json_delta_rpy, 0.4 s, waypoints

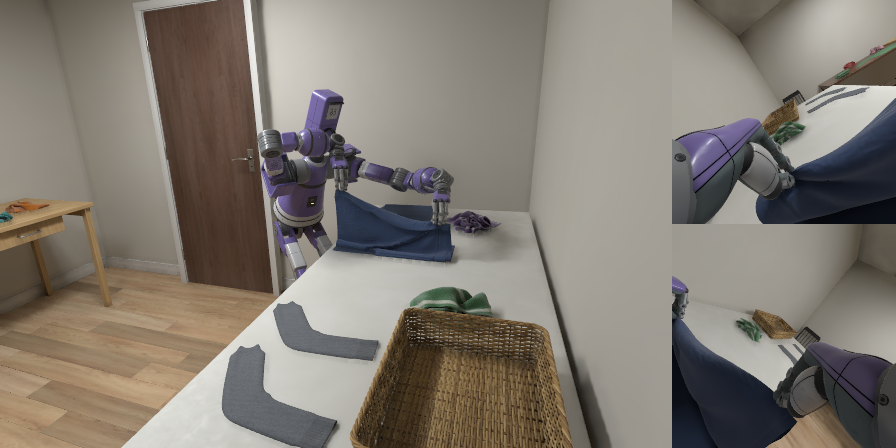R 487 -66 1038, 24 -12 -96, 89 -38 27, 0, tips 14 45 122, 21 48 125, 5 50 127, -12 47 122. L 772 171 915, 26 -32 -91, -70 59 -41, 0, tips 16 -37 124, 22 -50 125, 3 -47 125, -12 -47 122. Base. Camera 1892 -884 1393, -84 46 -30, 49 87 -5

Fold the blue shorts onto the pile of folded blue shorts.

{"right": {"position": {"x": 16.4, "y": -19.1, "z": 12.7}, "rotation": {"roll": 0.5, "pitch": -0.6, "yaw": 1.3}, "thumb": {"thumb_x": 6.2, "thumb_y": 32.6, "thumb_z": -19.4}, "index": {"index_x": -3.4, "index_y": -23.8, "index_z": -13.0}, "middle": {"middle_x": 0.0, "middle_y": -14.6, "middle_z": -8.7}, "ring": {"ring_x": 0.0, "ring_y": 1.0, "ring_z": 0.1}}, "left": {"position": {"x": 5.7, "y": -7.3, "z": 6.3}, "rotation": {"roll": 0.5, "pitch": 0.4, "yaw": 0.9}, "thumb": {"thumb_x": 4.9, "thumb_y": -36.5, "thumb_z": -19.7}, "index": {"index_x": -4.1, "index_y": 25.3, "index_z": -13.2}, "middle": {"middle_x": 2.4, "middle_y": 10.8, "middle_z": -6.7}, "ring": {"ring_x": 0.0, "ring_y": -1.0, "ring_z": 0.0}}, "base": {"forward": 0.2, "left": -0.3, "turn_left": 0.0}}
